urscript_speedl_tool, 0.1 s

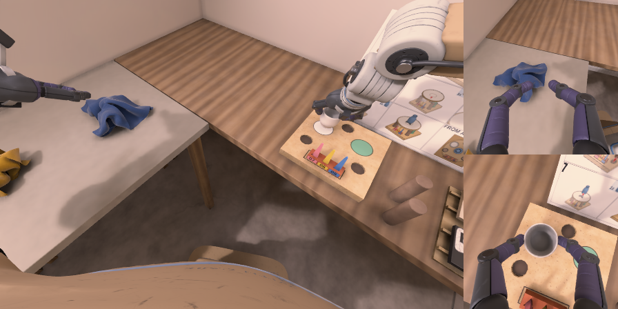R 289 395 409, 19 84 51, 94 0 -35, 50, tips 0 -33 146, 0 33 146. L -356 288 368, 26 67 70, 94 0 -35, 25, tips 0 21 146, 0 -21 146. Base. Camera 479, 0 83 56, 100 0 0

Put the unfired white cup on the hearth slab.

speedl(in_tool([-0.027, 0.005, 0.037, 0.00, 0.00, 0.00]), a=5) # right
rq_move(184) # right
set_thumb([0.000, 0.000, 0.000]) # right
set_index([0.000, 0.000, 0.000]) # right
speedl(in_tool([0.000, 0.000, 0.000, 0.00, 0.00, 0.00]), a=5) # left
rq_move(203) # left
set_thumb([0.000, 0.000, 0.000]) # left
set_index([0.000, 0.000, 0.000]) # left
set_base([0.000, 0.000, 0.00])
